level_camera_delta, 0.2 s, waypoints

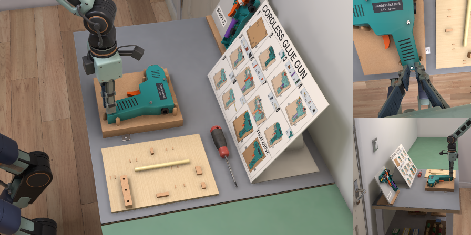R -151 977 947, 0 100 0, 38 0 -92, 16. Base. Camera 1880, 2 73 68, 100 -3 0

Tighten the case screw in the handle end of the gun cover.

R500501500500500500506 B500500500
